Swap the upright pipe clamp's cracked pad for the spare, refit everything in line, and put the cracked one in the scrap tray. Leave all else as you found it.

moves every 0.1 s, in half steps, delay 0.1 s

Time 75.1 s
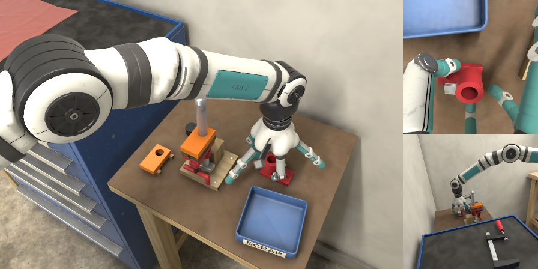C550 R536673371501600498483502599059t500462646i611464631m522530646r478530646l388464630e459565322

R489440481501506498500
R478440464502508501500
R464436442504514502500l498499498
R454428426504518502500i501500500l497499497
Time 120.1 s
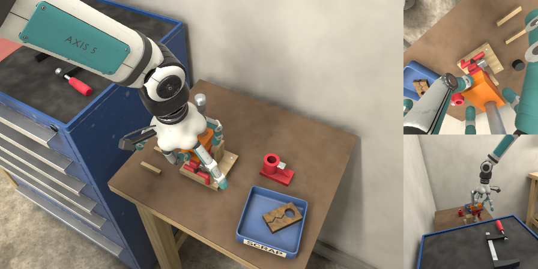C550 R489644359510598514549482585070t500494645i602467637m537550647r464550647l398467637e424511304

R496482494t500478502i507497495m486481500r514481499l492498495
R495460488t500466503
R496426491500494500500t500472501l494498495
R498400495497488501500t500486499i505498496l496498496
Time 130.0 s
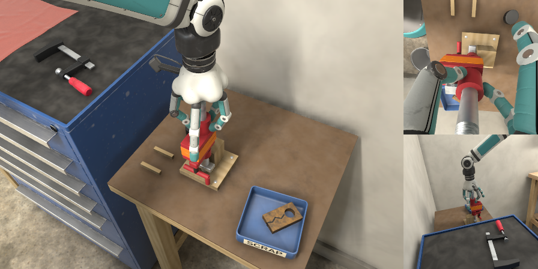C550 R496634372499600496599502516032t500476647i589471645m513519646r486520647l411471645e431521315

Rr500501500
Rm500501500r500501500
R499498497t500500499m501500500r499500500
Rt500497500i502500499m502502500r498502500l498499499
Rt500493500i509497495m505506500r496505500l491497495
Rt500489500i516495491m507509500r494508499l487496493
Rt500490500r494508500l483494489
Rt500494500i512496492m504505500r496505500l486495490
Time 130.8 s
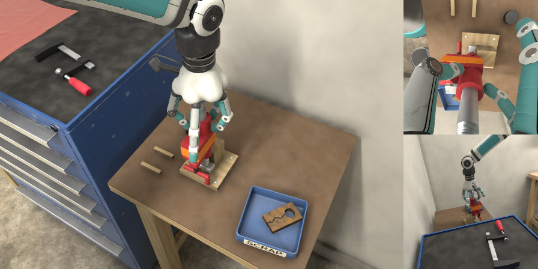C550 R496634372498600496599502516046t500468647i597469641m518525646r482525647l404469641e431521315

Rt500498500i509497492m502503500l490497492
R499494497i507498494l493498495
R499474497
R500454500500498500500i503499497
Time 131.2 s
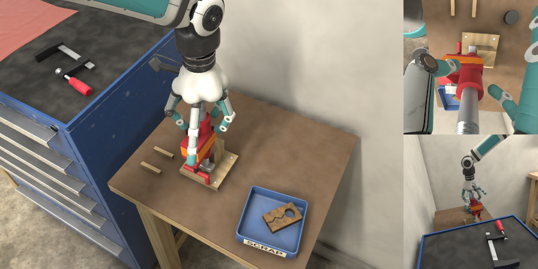C550 R496634372498600496599502516059t500462647i610465632m521530646r478530647l390464631e431521315

R498458508500486500500l499500499
R496478521500470500500
R494498539503448499500
R490510555503430499500
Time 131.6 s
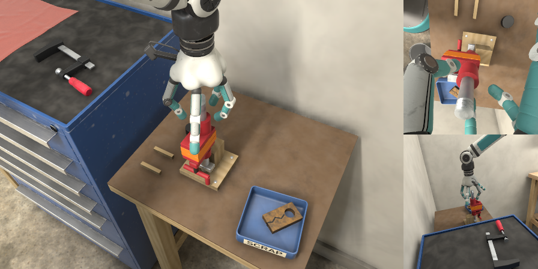C550 R496627374499600496596502527059t500462647i612464629m522530646r478530647l388464629e429519315

R491516563502420501500
R489516566502416501500
R490516564504414502500
R489520562504416502500
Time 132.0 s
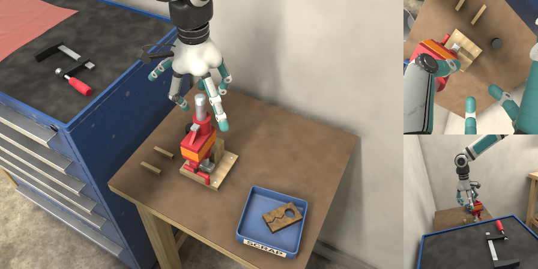C550 R494630388500600497566502575059t500462647i613464629m522530646r478530647l387464629e430525322

R489538553504430502500
R489558544503444499500
R490582529503466499500
R490602515502484501500
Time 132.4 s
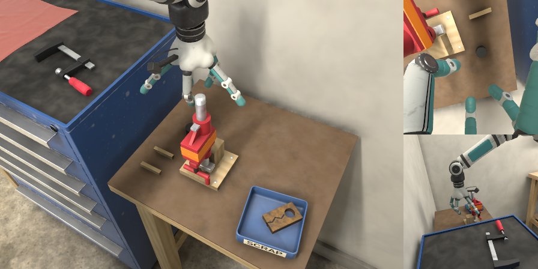C550 R492639400500600499517501599059t500462647i613464629m522530646r478530647l387464629e432533330

R485612508
R480608508
R481584506
R484556505
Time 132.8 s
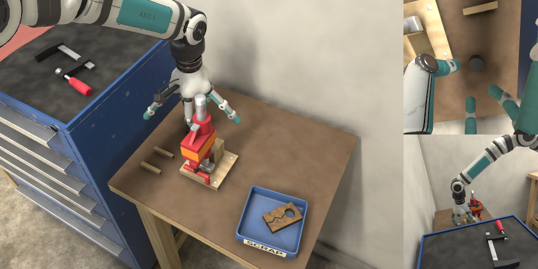C550 R489662404500600499510501599059t500462647i613464629m522530646r478530647l387464629e435545337

R490526502
hold
hold
R502512496t500502500m500499500r501499500
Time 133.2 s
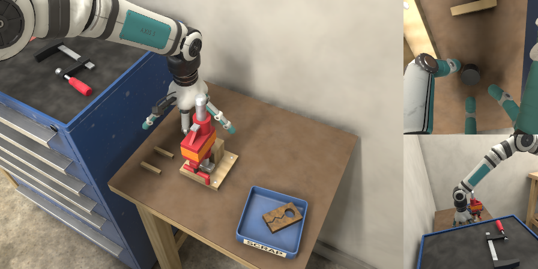C550 R487670405500600500510500599059t500462647i613464629m522530646r478530647l387464629e436549339

R504528497t500505500m498496500r503496500
R504532497t500505500
R501524498t500505500m497497500r503496500
R499514497501500498500t500505500m497497500r503496500
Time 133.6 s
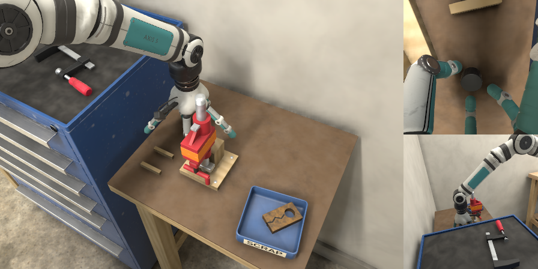C550 R487675405500600500510500599052t500466647i613464629m520528646r480528647l387464629e437552340

R499502497t500505500m497497500r503496500
Rt500505500m498496500r503496500
Rt500505500m498496500r503496500
Rt500505500m498496500r503496500
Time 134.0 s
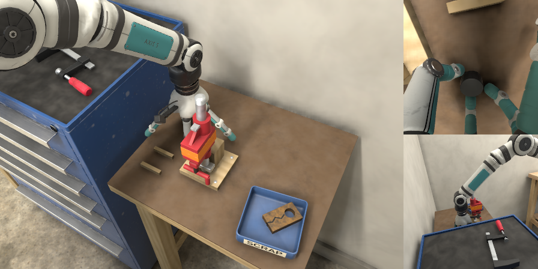C550 R487677405501600500510500599042t500472647i613464629m517525646r483523647l387464629e437553340

Rt500505500m497496500r503496500
Rt500505500m497496500r503496500
Rt500505500m497496500r503496500
Rt500501500m497496500r504495500
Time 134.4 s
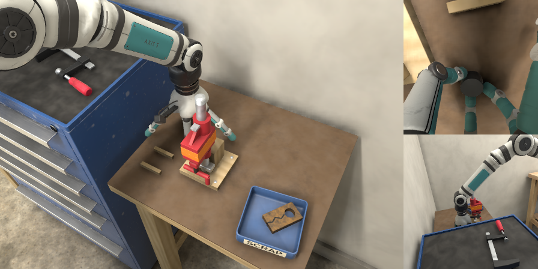C550 R487677405501600500510500599031t500478647i613464629m515520647r486519647l387464629e437553340

Rt500506497i499500501m497496498r504495497l501500501
Rt500517490i497501503m491488492r509487491l505501504
Rt500527482i495501504m486481486r514481485l506502505
R499494497t500528480i494502505m485480485r515480484l506502505
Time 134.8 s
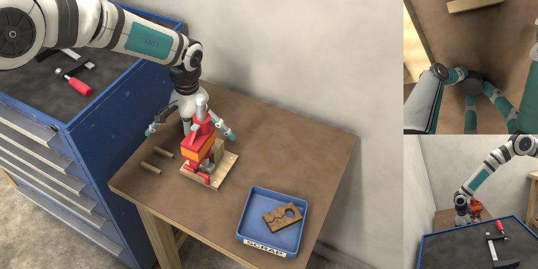C550 R487677405501600500510500599027t500479647i612464630m514518647r487517647l388464630e437553340

R502470496t500527481i494502505l506502505
R507440495i494502505l506502505
R514408489t500526483i494502504l506502504
R519388485i494502504l506502504
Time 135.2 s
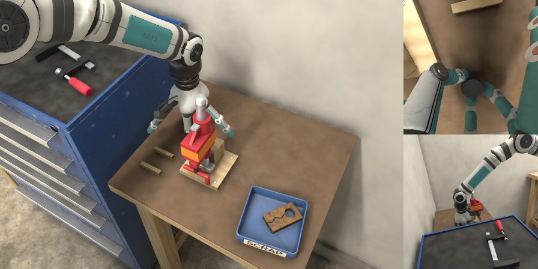C550 R488671405501600500510500599026t500481645i605466635m514518646r488517646l396466636e436549339

R518374487i494502504m484480485l506502504
R513368491i493502504l507502504
R509366491500494500500i493502504l507502504
R506372487500486500500i494502504l507502504
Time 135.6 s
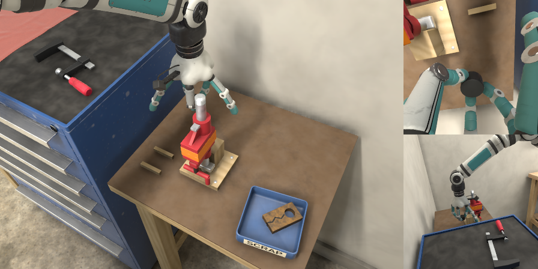C550 R491645402501600500510500599026t500481645i598468640m514518646r488517646l403468641e433536332

R507390477499464502500i495502503l506502503
R508412466499438502500i495502503
R508440457500418500500
R506458452500408500500
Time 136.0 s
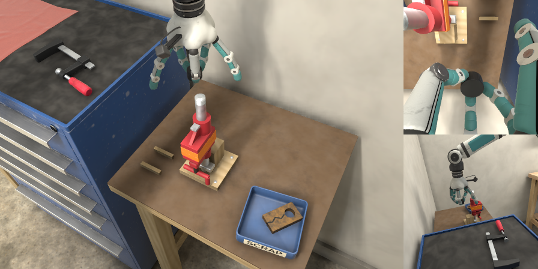C550 R493621398500600500483500598026t500481645i591470644m514518646r487517646l410471645e429526324

R507466450498404499500
R506468452498404499500
R506470452498402499500
R506468452500402500500
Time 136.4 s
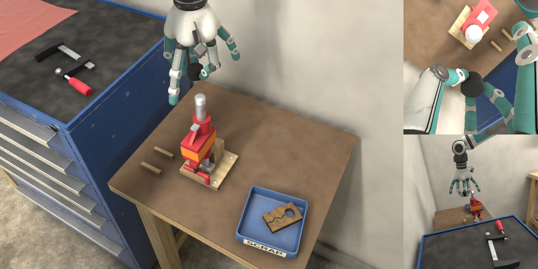C550 R495613388500600500423500563026t500481645i589471645m514518646r487517646l411471645e427520317

R506468452500404500500
R506470452500406500500
R505476458498418499500
R505484467498436499500
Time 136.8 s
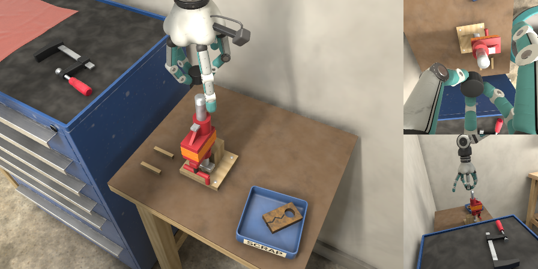C550 R496607378500600501400500496026t500481645i589471645m514518646r487517646l411471645e424514311

R502500474500452500500
R501516480500464500500
R502516487500478500500
hold
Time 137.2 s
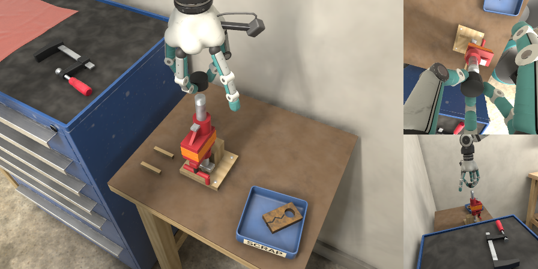C550 R497606373500600500409501458026t500481645i589471645m514518646r487517646l411471645e423513308

hold
R497510496t500525484m484480484r516480484
R497522496
R499524497
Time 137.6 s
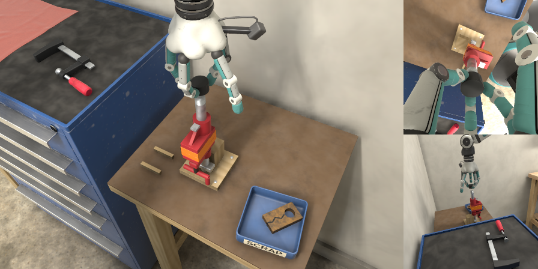C550 R497608372500600500411500454026t500481645i589471645m514518646r487517646l411471645e424513308

R499520497
R499516497
R499514497500500500500
R499508497
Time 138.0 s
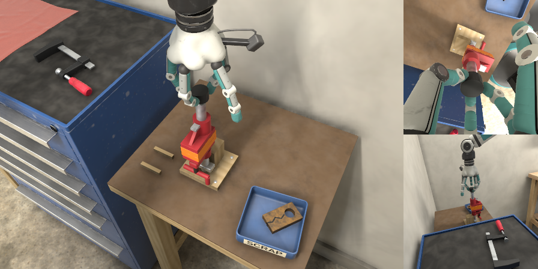C550 R497613372500600500411500455026t500481646i589471645m513518646r488517646l411471645e425514309

hold
hold
hold
R502500496500510500500
R502500496500522500500
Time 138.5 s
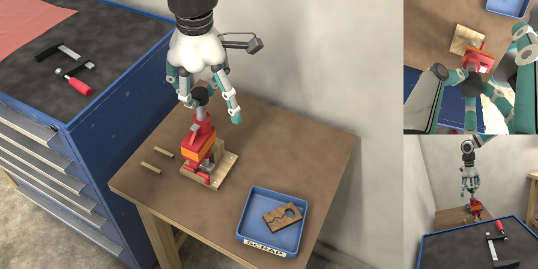C550 R496615372500600500411500455026t500481646i589471645m513518646r488517646l411471645e425514309

R502500496500540500500
R502500496500558500500
R501500494500580500500
R501500494501596498500
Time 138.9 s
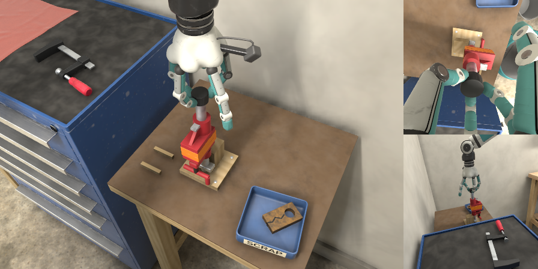C550 R497615372500600500402500482026t500481646i589471645m514518646r488517646l411471645e425514310

R501500494501602498500
R501500494500604500500
R499500493500604500500
R499500493500604500500
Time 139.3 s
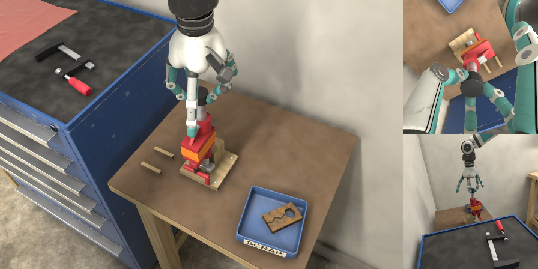C550 R497615372500600500416500554026t500481646i589471645m514518646r488517646l411471645e425514309

R499500493500604500500
R497500492500604500500
R496500494500604500500
R496500494499604502500
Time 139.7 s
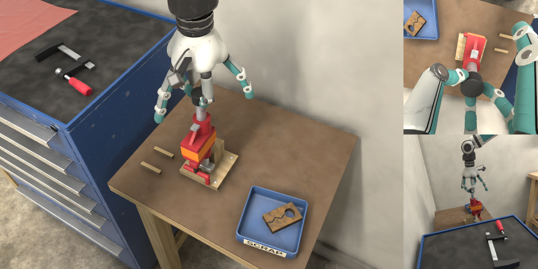C550 R497615371501600500478500598026t500481646i589471645m514518646r488517646l411471645e425514309

R496500494499604502500
R496500496500604500500
R496500496500604500500
R495500497500604500500
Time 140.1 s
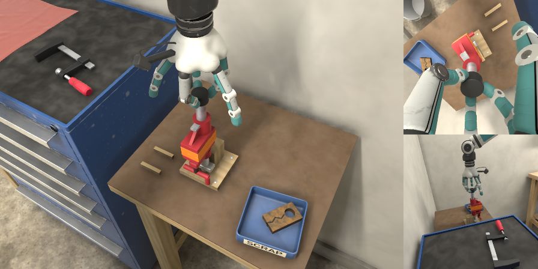C550 R496615371500600500554500584026t500481646i589471645m514518646r488517646l411471645e425514309

R495500497500604500500
R495500497502604501500
R496500498502604501500
R496500500499604502500
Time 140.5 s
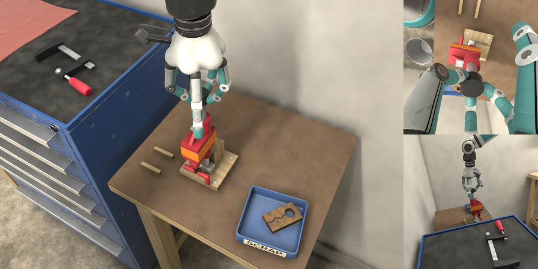C550 R496615371501600500598499521026t500481646i589471645m514518646r488517646l411471645e424513309

R497500501499604502500
R497500501500604500500
R497500501500604500500
R500500500502604501500
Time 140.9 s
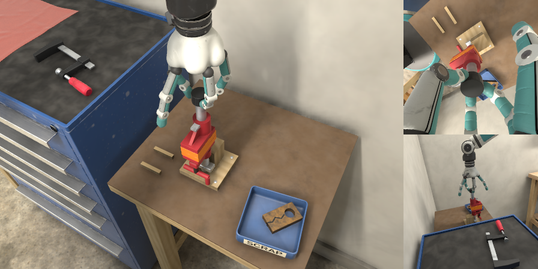C550 R496615372500600499584500446026t500481646i589471645m514518646r488517646l411471645e425514309

R500500500502604501500m482481484
R500500500500604500500
R500500500500604500500
R500500500501604498500
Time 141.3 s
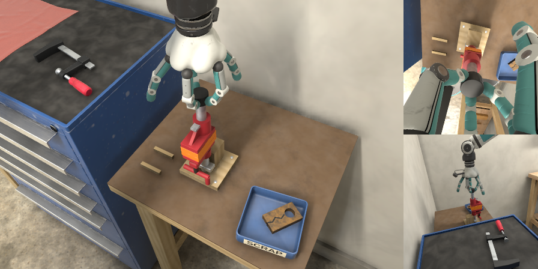C550 R496615372500600500521500402026t500481646i589471645m514518646r488517646l411471645e425514309

R501500498501596498500
R501500498500584500500
R501500498500556500500
R501500498500524500500
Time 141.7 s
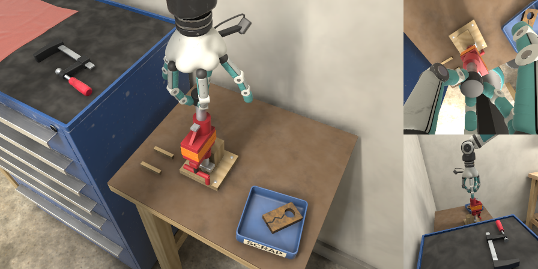C550 R496615372500600500452500412026t500481646i589471645m514518646r488517646l411471645e425514310

hold
hold
R500498496t500518490m487486490r512485490
R499496493500496500500t500505498m496496498r504495498
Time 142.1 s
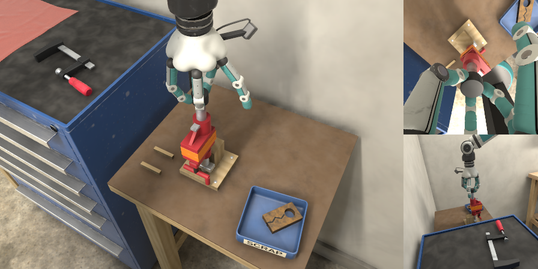C550 R496615372500600499442499418026t500481646i589471645m513518646r488517646l411471645e425514310

R499496493500494500500t500500499m500501500r500501500
R498496495500494500500t500500499r500501500
R500498496500490500500t500500499m501501500
R500498496500484500500r500501499
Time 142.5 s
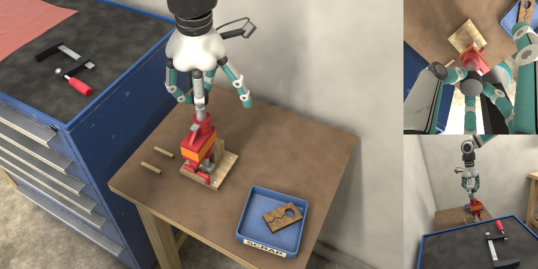C550 R496615372500600499446499416030t500478646i589471645m514519646r486518647l411471645e425514309

R500498496502466501500t500498499m502503499r499503499
R500498496502444501500t500493499i509497495m504506500r496507499l491497495
R499498497500422500500t500489500i515495491m505507501r495510500l484495491
R498496499501404498500i516495490r496507500l484495490
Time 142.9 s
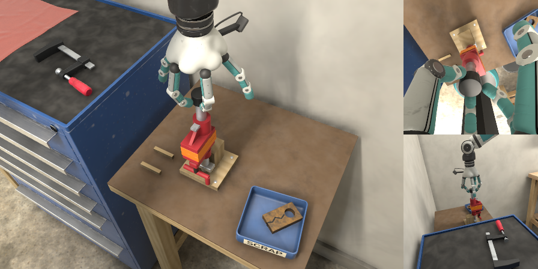C550 R496615371500600500476500403039t500473646i593470643m517523646r484522646l407470643e425514309

R499498497501398498500t500496501i514495490m501502501r498503501l486495490
R499498497500396500500i510497492l491497492
R499498497500396500500i507498494l493498494
R501498498500396500500t500501500
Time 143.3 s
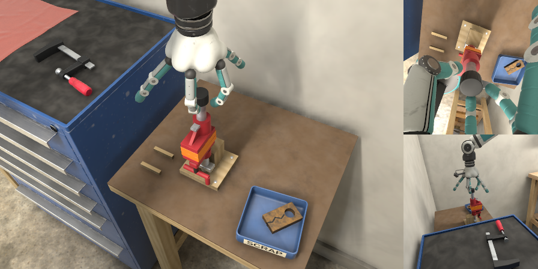C550 R496615372500600500550500414049t500467647i609465632m519526647r481527647l391464632e425514309

R499498497500396500500i502499498
R499498497500396500500
R499498497500396500500
R500498496500396500500
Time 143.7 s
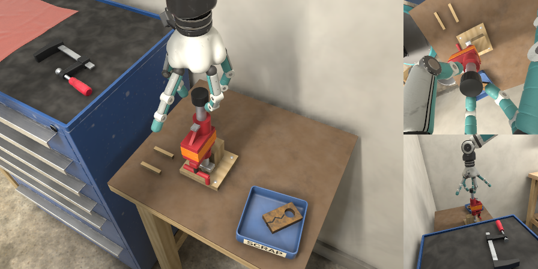C550 R496615372500600500597500475049t500468646i612464630m519526647r481527647l388464630e425514309

R500498496500398500500
R501498498500398500500
R501498498500396500500
R499498497500396500500
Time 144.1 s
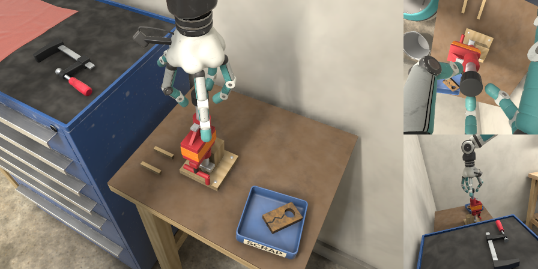C550 R496615372500600500587500550049t500468646i612463630m519526647r481527647l388464630e425514309

R499498497500396500500
R499498497500396500500
R499498497500396500500
R499498497500396500500
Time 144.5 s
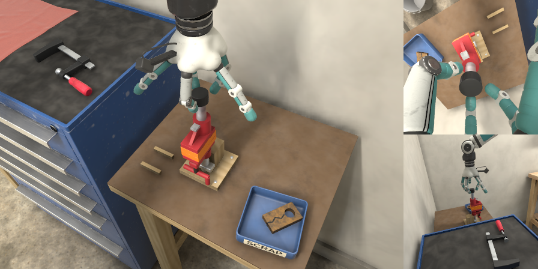C550 R496615372500600500525500597049t500468646i612463630m519526647r481526647l388464630e425514309

R499498497500396500500
R499500497500398500500
R499498497500398500500
R499498497501396498500
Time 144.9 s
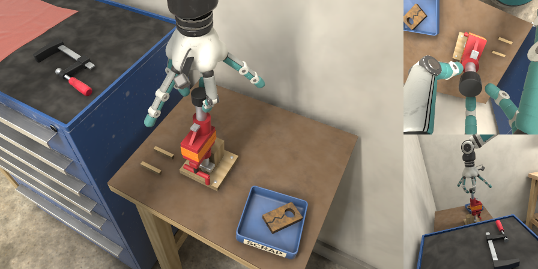C550 R496615372500600500450500587049t500468646i612463630m519526647r481526647l388464630e425514309

R499498497501396498500
R499498497500396500500
R501498498500396500500
R501498498500396500500
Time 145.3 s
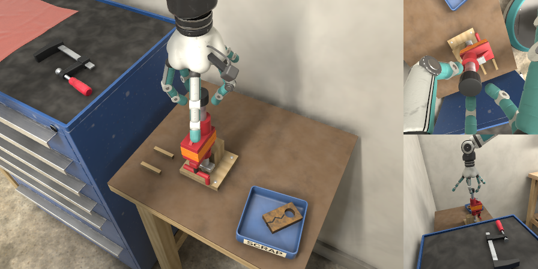C550 R496615372500600500403500525049t500468646i612463630m519526647r481526647l388464630e425514309

R499498497500404500500
R499498497500416500500
R499498497500444500500
R499498497500476500500
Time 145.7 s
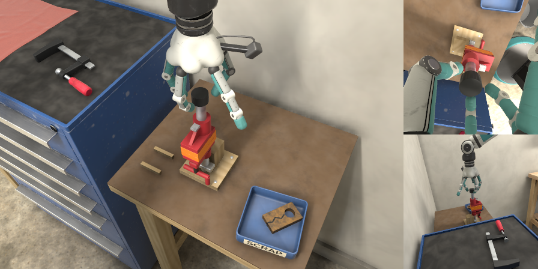C550 R496615372500600500409500459049t500468646i612463630m519526647r481526647l388464630e425514309

hold
hold
R500498496501504498500t500502500m499498500r501498500
Rt500505500m497495500r503496500
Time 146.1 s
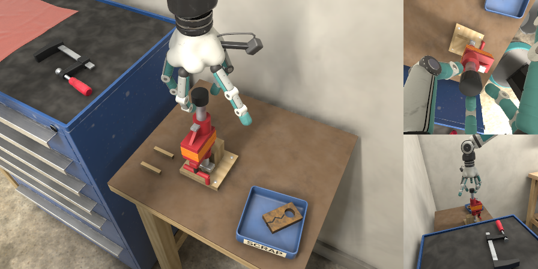C550 R496615372500600500411500455048t500468646i612463630m519526647r481526647l388464630e425514309

R499498497500504500500r503496500
R499498497502506501500t500505500m497495500r503496500
R499498497502510501500t500505500m496495500r503496500
R499498497500516500500t500505500r503496500
